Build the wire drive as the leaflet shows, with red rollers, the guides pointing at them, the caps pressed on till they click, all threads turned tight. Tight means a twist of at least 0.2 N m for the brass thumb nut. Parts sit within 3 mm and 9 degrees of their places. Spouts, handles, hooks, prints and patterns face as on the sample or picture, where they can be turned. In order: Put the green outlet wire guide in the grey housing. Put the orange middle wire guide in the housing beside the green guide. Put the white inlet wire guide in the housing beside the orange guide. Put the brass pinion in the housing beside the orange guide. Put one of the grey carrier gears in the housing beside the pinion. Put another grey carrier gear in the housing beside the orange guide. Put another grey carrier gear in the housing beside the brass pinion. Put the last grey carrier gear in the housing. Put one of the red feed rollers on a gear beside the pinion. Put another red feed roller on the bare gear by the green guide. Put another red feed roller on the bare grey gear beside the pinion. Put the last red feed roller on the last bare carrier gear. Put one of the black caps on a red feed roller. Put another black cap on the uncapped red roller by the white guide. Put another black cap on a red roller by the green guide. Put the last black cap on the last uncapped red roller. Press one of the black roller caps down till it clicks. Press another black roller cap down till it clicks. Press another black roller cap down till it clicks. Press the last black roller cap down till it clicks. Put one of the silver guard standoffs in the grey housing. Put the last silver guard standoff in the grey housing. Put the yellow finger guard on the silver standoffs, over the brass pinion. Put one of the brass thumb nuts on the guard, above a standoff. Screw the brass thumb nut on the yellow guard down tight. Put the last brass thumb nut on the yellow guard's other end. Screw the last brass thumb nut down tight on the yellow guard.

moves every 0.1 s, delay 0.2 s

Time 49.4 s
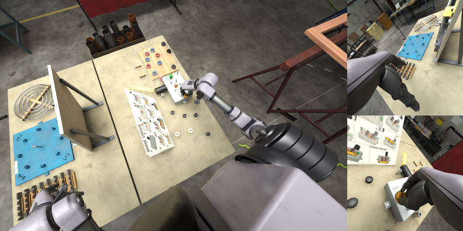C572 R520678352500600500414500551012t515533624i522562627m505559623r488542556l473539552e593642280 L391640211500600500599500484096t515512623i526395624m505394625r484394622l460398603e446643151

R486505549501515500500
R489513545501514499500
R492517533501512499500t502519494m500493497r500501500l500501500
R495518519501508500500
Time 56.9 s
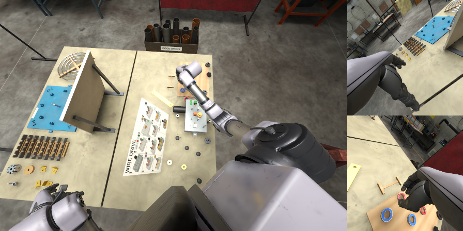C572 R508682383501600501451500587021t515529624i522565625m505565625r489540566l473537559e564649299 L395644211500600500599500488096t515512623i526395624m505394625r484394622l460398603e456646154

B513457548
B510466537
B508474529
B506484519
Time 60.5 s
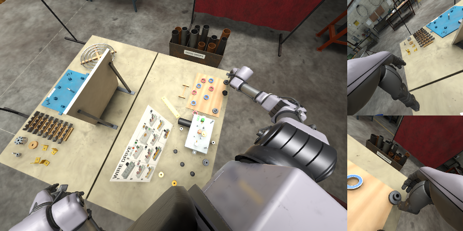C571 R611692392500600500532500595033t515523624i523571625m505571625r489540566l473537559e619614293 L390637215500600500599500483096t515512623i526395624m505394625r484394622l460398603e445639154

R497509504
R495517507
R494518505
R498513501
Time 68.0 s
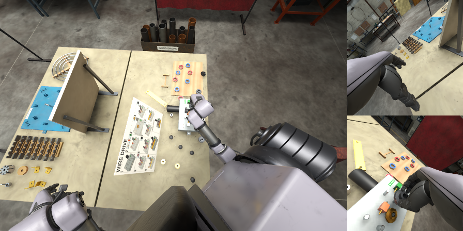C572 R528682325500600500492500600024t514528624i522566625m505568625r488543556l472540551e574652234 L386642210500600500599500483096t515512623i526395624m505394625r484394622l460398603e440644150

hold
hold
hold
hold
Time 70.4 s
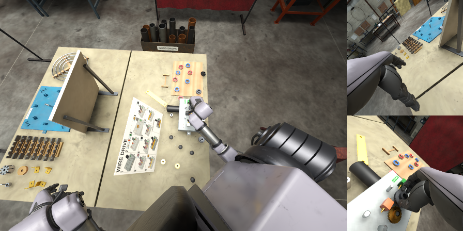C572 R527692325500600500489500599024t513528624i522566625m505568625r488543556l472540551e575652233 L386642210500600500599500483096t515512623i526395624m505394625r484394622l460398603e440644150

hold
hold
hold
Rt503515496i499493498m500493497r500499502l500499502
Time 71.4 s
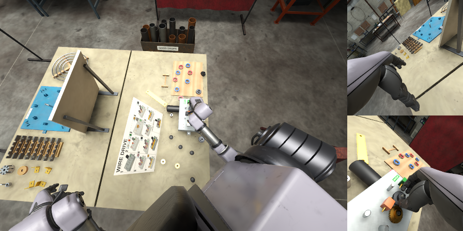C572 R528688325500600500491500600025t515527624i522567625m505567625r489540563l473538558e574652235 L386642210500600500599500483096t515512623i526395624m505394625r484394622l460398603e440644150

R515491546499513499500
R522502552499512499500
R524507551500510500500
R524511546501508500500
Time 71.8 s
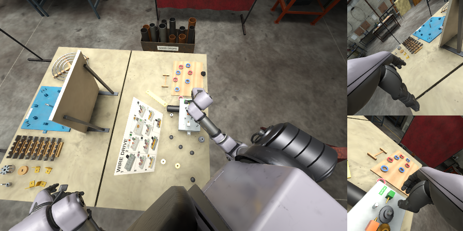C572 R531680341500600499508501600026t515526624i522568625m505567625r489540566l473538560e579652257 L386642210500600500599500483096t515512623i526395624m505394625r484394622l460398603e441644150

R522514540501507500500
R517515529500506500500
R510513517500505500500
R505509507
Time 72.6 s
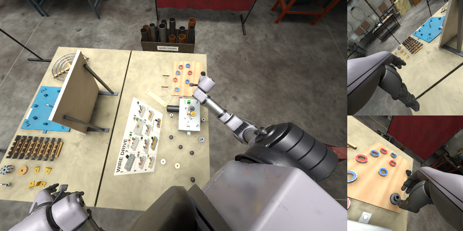C572 R543688363500600499523501597026t515526624i522568625m505567625r489541566l473538560e585647272 L386642210500600500599500483096t515512623i526395624m505394625r484394622l460398603e441644150

B501499500
B506493500
B514483499
B519477499
B517479499
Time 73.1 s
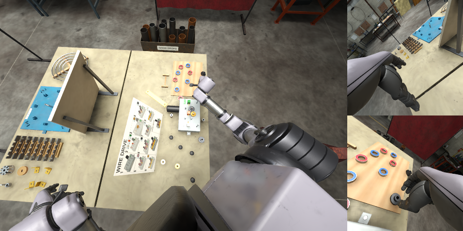C572 R543688365500600499524501597026t515526624i522568625m505567625r489541566l473538560e585647275 L386642212500600500599500483096t515512623i526395624m505394625r484394622l460398603e441644153

hold
hold
hold
hold
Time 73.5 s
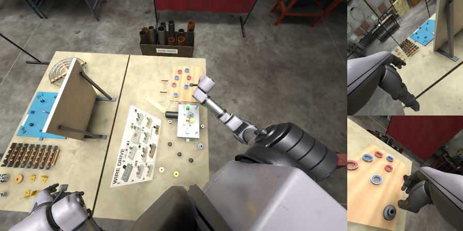C571 R548684367500600499525501597026t515526624i522568625m505567625r489541566l473538560e589644276 L389638217500600500598500482096t515512623i526395624m505394625r484394622l460398603e442641156

hold
hold
R500500501
R503500506500503500500t500497500i500503500m500504500
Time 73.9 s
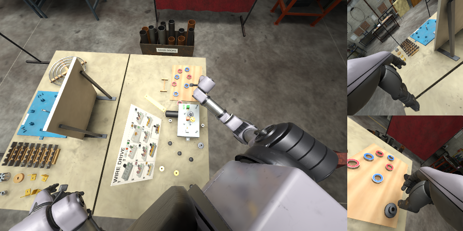C572 R547684366500600499523501597026t515526624i522568625m505567625r489541566l473538560e589644275 L390638213500600500599500483096t515512623i526395624m505394625r484394622l460398603e445641153

R506501514500505500500
R510502524500507500500
R514502534500509500500i500501500
R517503541501510500500
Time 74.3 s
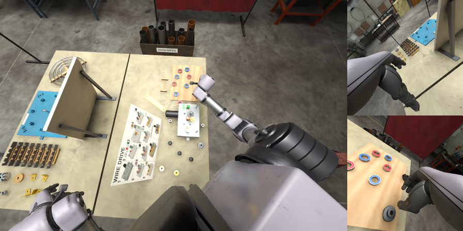C572 R550685371500600499529501596032t515523624i523570625m505571625r489541566l473538560e588643280 L390638213500600500599500483096t515512623i526395624m505394625r484394622l460398603e445641153

R517506543501510500500
R518509543500510499500
R518511544500510499500
R516514539501509500500
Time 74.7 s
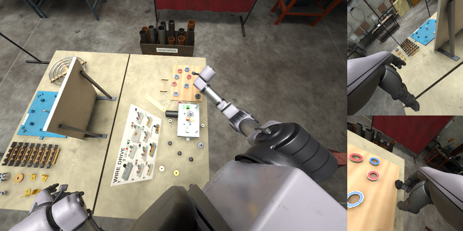C572 R557688389500600499543501590033t515523624i523571625m505571625r489541566l473538560e582639292 L390638213500600500599500483096t515512623i526395624m505394625r484394622l460398603e445641153

R513516531501508500500
R508517520501507499500
R503515511501505499500
R500511503
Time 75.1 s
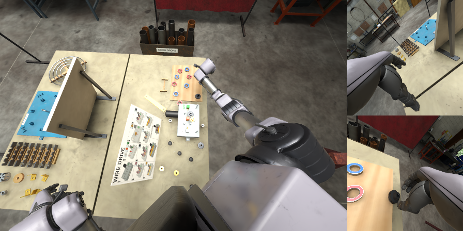C572 R563693402500600499554501584033t515523624i523571625m505571625r489541566l473538560e572634303 L390638213500600500599500483096t515512623i526395624m505394625r484394622l460398603e445641153

hold
hold
hold
R502502500501500508500
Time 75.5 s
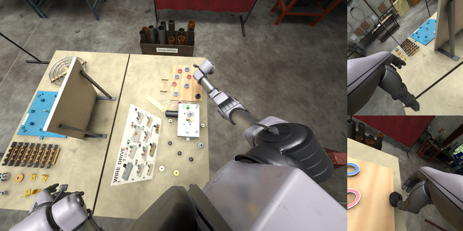C572 R563696403500600500555500583033t515523624i523571625m505571625r489541566l473538560e569634304 L390638213500600500599500483096t515512623i526395624m505394625r484394622l460398603e445641153

R505504500501500515500
R507505500501500519500
R505504500501500519500
R504505500501500519500
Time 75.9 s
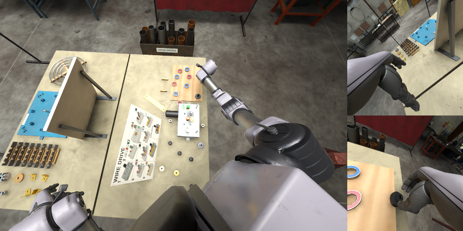C572 R564698403483599501555509583033t515523624i523571625m505571625r489541566l473538560e577634303 L390638213500600500599500483096t515512623i526395624m505394625r484394622l460398603e445641153

R505505500501500518500
R502507500501500511500
R497509501
R495509500500500501500
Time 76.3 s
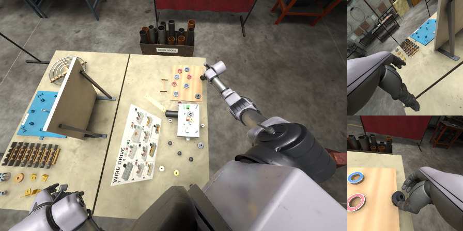C572 R564700403461592502551519584033t515523624i523571625m505571625r489541566l473538560e585632302 L391638213500600500599500483096t515512623i526395624m505394625r484394622l460398603e445641153

R497506500
hold
hold
hold
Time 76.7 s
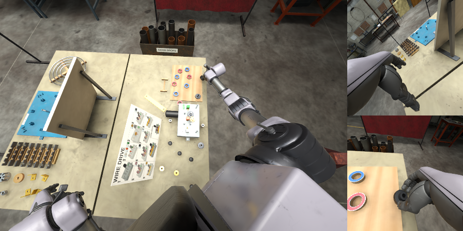C572 R563702404460592502551520584033t515523624i523571625m505571625r489541566l473538560e582632302 L390638213500600500599500483096t515512623i526395624m505394625r484394622l460398603e445641153

hold
hold
hold
R500500499
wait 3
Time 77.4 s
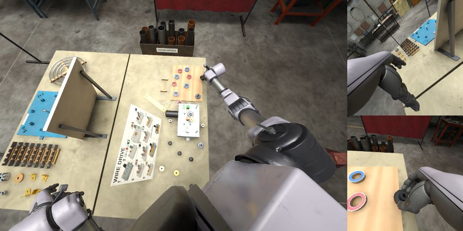C572 R563702403460592502551520584033t515523624i523571625m505571625r489541566l473538560e582633302 L390638213500600500599500483096t515512623i526395624m505394625r484394622l460398603e445641153

Rt500502500i500498500m500498500
Rt500505500i499494500m500495500
Rt500505500m500495500
Rt500505500i499494500m500495500
Rt500504500i499494500m500500499
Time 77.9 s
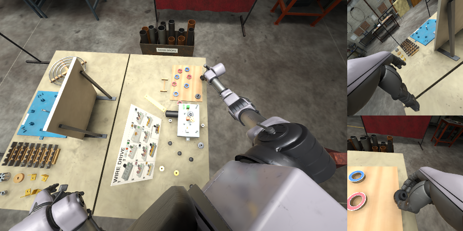C572 R563702403460592502551520584026t515526624i522567626m505569626r489541566l473538560e582633302 L390638213500600500599500483096t515512623i526395624m505394625r484394622l460398603e445641153

Rt500499500i499494500
Rt500499500i499494500
Rt501506499i500497499m500497500
Rt502515496i500495498m500494499r500500498l500500498
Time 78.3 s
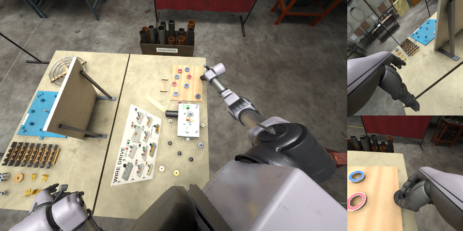C572 R563702403460592502551520584022t514527625i522561626m505568625r489541566l473538560e582633302 L390638213500600500599500483096t515512623i526395624m505394625r484394622l460398603e445641153

Rt502523493i499493496m500491497r500500497
R500499500i499490496m500493497r500500497l500500497
R499490499t503518494i499487496m500493498r500500497
R498479498500500499500t503511497i499490497m500496499r500500497l500500498
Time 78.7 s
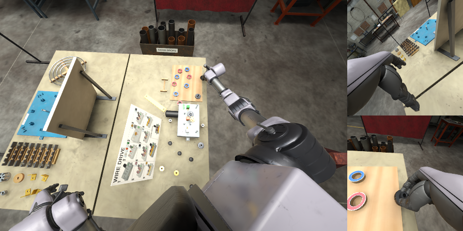C572 R563702403460592502551520584015t514532624i522562626m505563624r489541563l473538558e582633302 L390638213500600500599500483096t515512623i526395624m505394625r484394622l460398603e445641153

R491468493499501496500t503512497i499489497l500500498
R481463485499502493500t503515496i499489496m500495498r500501497l500500498
R470464476498502491500t503517495i499488496m500494498l500500498
R464470470498503491500t504518494i499487496r500501497l500501498
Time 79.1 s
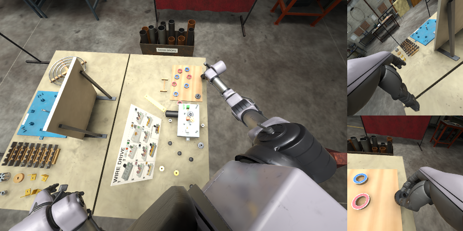C572 R560693401464593502553518583016t514531624i522561626m505563624r489541560l473538555e587633299 L390638213500600500599500483096t515512623i526395624m505394625r484394622l460398603e445641153

R459475467498503490500l500501498
R457479465498503490500r500501498l500501498
R455483465498502490500
R456486464498503490500
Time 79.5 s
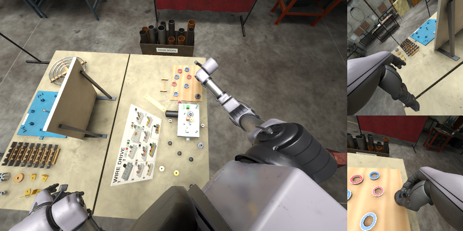C572 R546681389477597502558512580015t515532624i522561626m505563624r488542557l473539552e578640293 L390638213500600500599500483096t515512623i526395624m505394625r484394622l460398603e445641153

R458489466498503490500t503518494i499487495m500494497l500501499
R460491468499503490500
R471495477499502491500
R481497485499502493500
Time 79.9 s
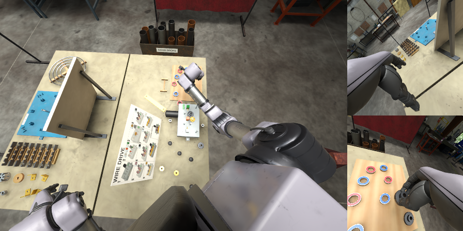C572 R529675374491600501563505578015t515532624i522561626m505562624r488543556l472540551e556645284 L390638213500600500599500484096t515512623i526395624m505394625r484394622l460398603e445641153

R491499494499501496500
hold
R500500500
hold
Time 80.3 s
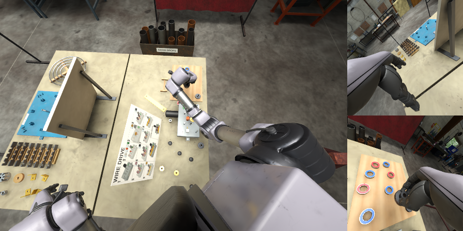C572 R523674369500600500565500576015t515532624i522561626m505562624r488543556l472540551e548645281 L390638213500600500599500483096t515512623i526395624m505394625r484394622l460398603e445641153

B499501500
B494506500
B485514500
B475525500
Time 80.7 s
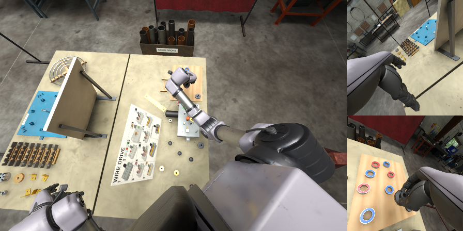C572 R523674368500600500565500576015t515532624i522561626m505562624r488543556l472540551e548645280 L390638213500600500599500483096t515512623i526395624m505394625r484394622l460398603e445641152

B466534500
B460540499
B457543499
B456544499
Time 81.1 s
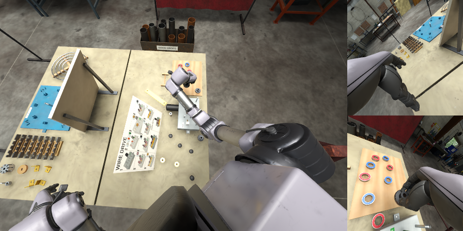C571 R526677359500600500565500576015t515532624i522561626m505562624r488543556l472540551e551647271 L393640204500600500599500483096t515512623i526395624m505394625r484394622l460398603e448643143

B458541500
B465535500
B473527500
B483517500
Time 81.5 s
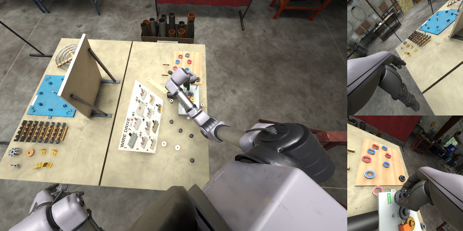C572 R523672360500600500564500577015t515532624i522561626m505562624r488543556l472540551e548643273 L391636204500600500599500484096t515512623i526395624m505394625r484394622l460398603e447639144

hold
hold
hold
hold
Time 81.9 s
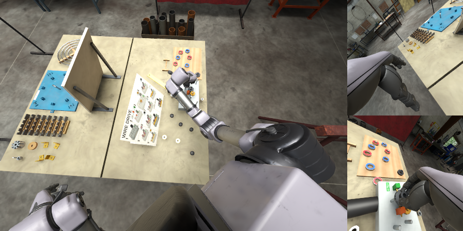C572 R522676368500600500565500576015t515532624i522561626m505562624r488543556l472540551e547647280 L390640213500600500599500483096t515512623i526395624m505394625r484394622l460398603e444643152

hold
hold
R500500500
R499505500500502500500
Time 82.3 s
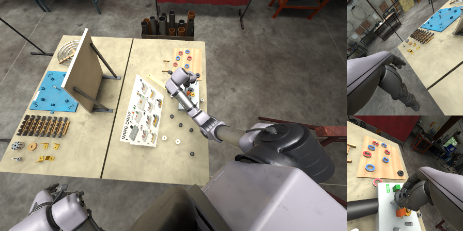C572 R522676367500600500565500576015t515532624i522561626m505562624r488543556l472540551e547647280 L390640212500600500599500483096t515512623i526395624m505394625r484394622l460398603e444643152

R499511500500503500500
R499513500500503500500
R499512499500503500500
hold
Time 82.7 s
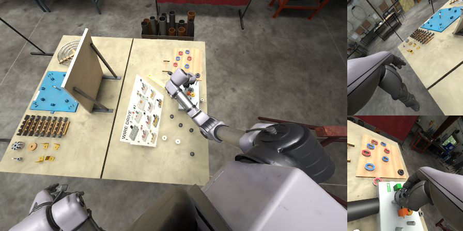C572 R522680367500600500567500574015t515532624i522561626m505562624r488543556l472540551e547647279 L390640212500600500599500483096t515512623i526395624m505394625r484394622l460398603e444643152

R499502500500501500500
hold
hold
hold
hold
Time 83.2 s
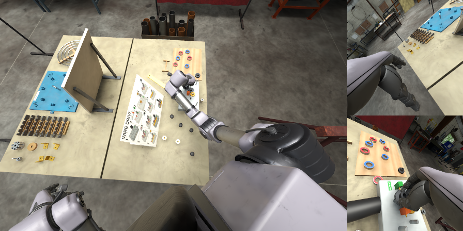C572 R522682367500600500569500572015t515532624i522561626m505562624r488543556l472540551e546647279 L390640212500600500599500483096t515512623i526395624m505394625r484394622l460398603e444643152

R500499501
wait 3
R500502501
R499505501
R499506500
R500505500
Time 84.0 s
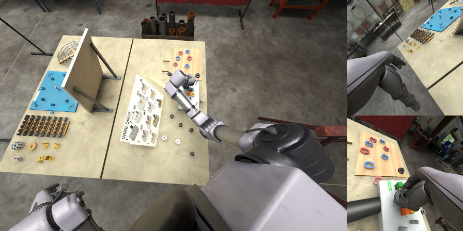C572 R522682367500600500569500572015t515532624i522561626m505562624r488543556l472540551e546647279 L390640212500600500599500483096t515512623i526395624m505394625r484394622l460398603e444643152

R500505500
R500505500
R500503500
hold
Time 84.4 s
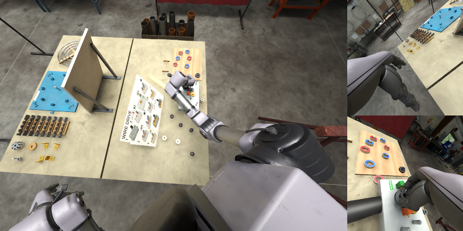C572 R522685367500600500569500572015t515532624i522561626m505562624r488543556l472540551e546647279 L390640212500600500599500483096t515512623i526395624m505394625r484394622l460398603e444643152

hold
R500508500
R500516500t503517494i499486494m500495498
R500517500
